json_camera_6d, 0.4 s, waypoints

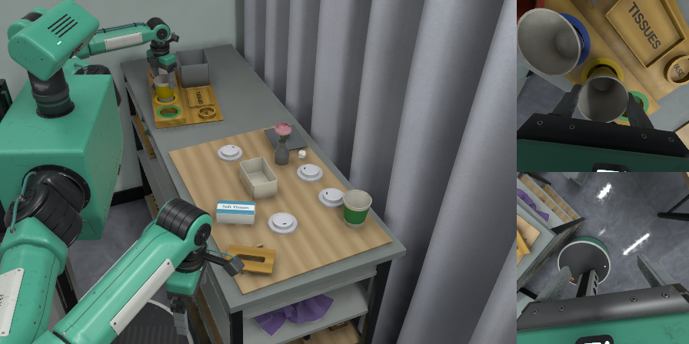R -127 249 997, -2 78 63, -19 61 -77, 110. L -355 -339 1972, -1 78 63, 77 41 -49, 71. Base. Camera 1080, 1 -78 -63
{"right": {"position": [-0.127, 0.249, 0.997], "rotation": [0.982, 0.132, -0.136, -0.189, 0.613, -0.767], "gripper": 0.110}, "left": {"position": [-0.355, -0.339, 1.972], "rotation": [0.640, -0.480, 0.600, 0.768, 0.406, -0.494], "gripper": 0.071}, "base": [0.000, 0.000, 0.000]}

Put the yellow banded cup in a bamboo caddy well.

{"right": {"position": [-0.127, 0.249, 0.997], "rotation": [0.982, 0.132, -0.136, -0.189, 0.614, -0.766], "gripper": 0.110}, "left": {"position": [-0.355, -0.325, 1.983], "rotation": [0.638, -0.479, 0.603, 0.770, 0.407, -0.491], "gripper": 0.069}, "base": [0.000, 0.000, -0.001]}
